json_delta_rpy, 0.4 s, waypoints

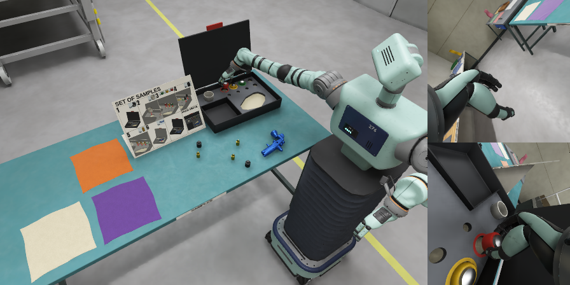R 159 -822 81, 1 -19 -98, 100 -4 2, 32, tips 12 15 104, 18 59 105, 3 60 106. L 358 270 304, 0 0 -100, -100 0 0, 50, tips 13 -8 105, 18 -71 105, 4 -71 105. Base. Camera 969 376 1180, -34 -57 -75, -85 52 0

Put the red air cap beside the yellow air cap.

{"right": {"position": {"x": 0.2, "y": -5.7, "z": -6.6}, "rotation": {"roll": -0.6, "pitch": 0.6, "yaw": -0.2}, "grip": 0.23, "thumb": {"thumb_x": 0.8, "thumb_y": 11.0, "thumb_z": -2.0}, "index": {"index_x": 0.0, "index_y": -5.5, "index_z": -1.0}, "middle": {"middle_x": -0.3, "middle_y": -5.9, "middle_z": -1.7}}, "left": {"position": {"x": -0.1, "y": 0.3, "z": 0.0}, "thumb": {"thumb_x": 0.1, "thumb_y": 0.2, "thumb_z": 0.0}, "index": {"index_x": 0.0, "index_y": 0.4, "index_z": 0.0}, "middle": {"middle_x": 0.0, "middle_y": 0.2, "middle_z": 0.0}}, "base": {"forward": 0.3, "left": 0.0, "turn_left": 0.0}}
